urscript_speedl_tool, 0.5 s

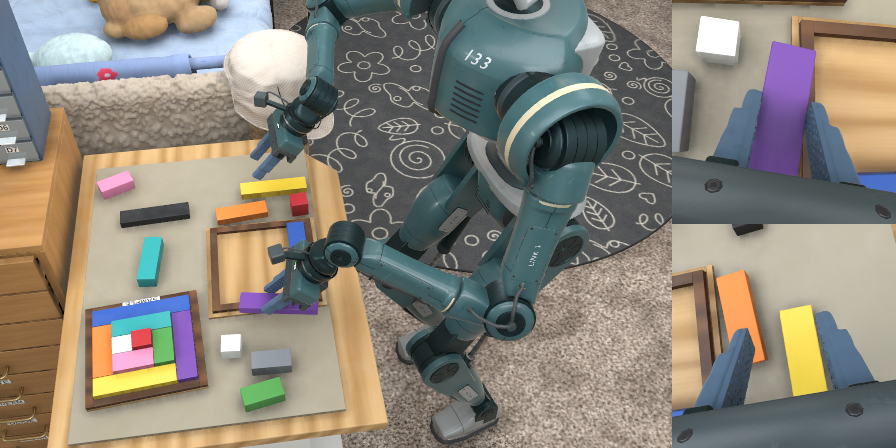R -160 1061 1093, -62 78 -11, -16 0 99, 48. L -116 1082 766, -63 77 3, 4 0 100, 34. Base. Camera 1163, 0 75 66, 100 0 0

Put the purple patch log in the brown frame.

speedl(in_tool([0.000, 0.000, 0.000, 0.00, 0.00, 0.00]), a=5) # right
rq_move(143) # right
speedl(in_tool([0.072, 0.114, 0.055, 0.20, 0.01, -0.22]), a=5) # left
rq_move(255) # left
set_base([0.000, 0.000, 0.000])
